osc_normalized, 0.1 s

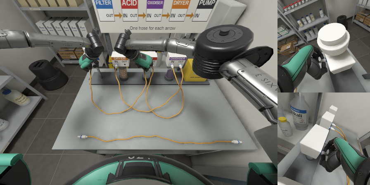R 589 -33 148, 29 0 -96, 0 -100 0, 2, tips 18 35 105, 18 58 108, 6 46 62, -10 44 55, -22 42 50. L 589 281 148, 32 -3 -95, 6 -100 6, 1, tips 16 -36 105, 18 -59 108, 7 -45 62, -10 -44 56, -22 -42 51. Base. Head 0 49. Camera 112 1 534, 60 0 -80, 0 -100 0

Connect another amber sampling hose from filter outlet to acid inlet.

[0.004, -0.004, 0.001, 0.000, 0.000, 0.000, 1.00, 0.000, -0.033, 0.013, -0.007, 0.038, 0.020, 0.000, 0.000, 0.010, 0.001, -0.008, 0.005, -0.002, -0.007, 0.008, 0.003, 0.000, 0.000, 0.000, 0.000, 0.000, 1.00, -0.012, 0.038, 0.019, -0.010, -0.044, 0.026, 0.000, 0.000, 0.000, 0.003, 0.002, 0.011, 0.000, -0.006, 0.005, 0.000, 0.000, 0.000, 0.000, 0.000]
